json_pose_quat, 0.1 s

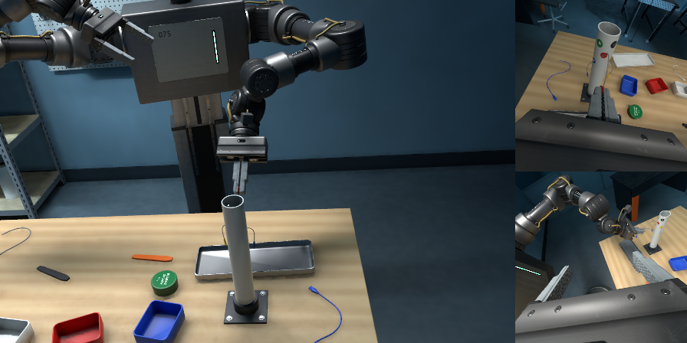R 364 -125 513, 27 77 -57, 91 -40 -11, 110. L 642 47 253, 77 -27 -58, -32 -95 1, 3. Camera 1480 -37 808, -84 13 -52, 20 98 -8
{"right": {"position": [0.364, -0.125, 0.513], "rotation": [0.292, -0.756, -0.463, -0.359], "gripper": 0.110}, "left": {"position": [0.642, 0.047, 0.253], "rotation": [0.080, 0.877, -0.139, 0.452], "gripper": 0.003}}

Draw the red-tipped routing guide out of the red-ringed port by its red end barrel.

{"right": {"position": [0.364, -0.125, 0.514]}, "left": {"position": [0.609, 0.055, 0.275], "rotation": [0.068, 0.910, -0.135, 0.385], "gripper": 0.000}}
